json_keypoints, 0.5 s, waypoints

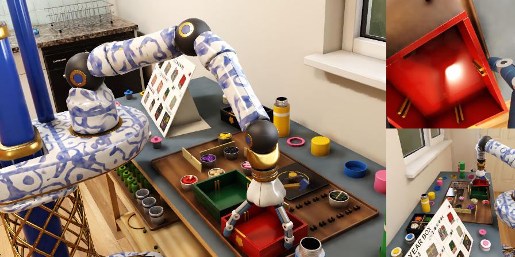R 315 -513 40, 0 -9 -100, -82 -56 5, 142, tips 0 -99 136, 56 33 146, -88 51 134. Base. Camera -184 -1175 725, 39 81 -43, 88 -47 -8
{"arm": {"points": [315.0, -501.3, 159.6, 381.8, -466.8, 35.8, 248.2, -558.3, 44.4], "thumb": [0.0, -98.8, 135.5], "index": [55.9, 32.7, 146.4], "middle": [-88.1, 51.4, 133.5]}, "base": [0.0, 0.0, 0.000]}

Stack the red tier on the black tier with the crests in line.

{"arm": {"points": [314.8, -501.4, 159.3, 361.6, -480.7, 36.9, 268.1, -544.6, 42.9], "thumb": [0.0, -70.0, 147.0], "index": [15.2, 8.4, 139.6], "middle": [-52.3, 30.8, 149.1]}, "base": [0.0, 0.1, 0.000]}
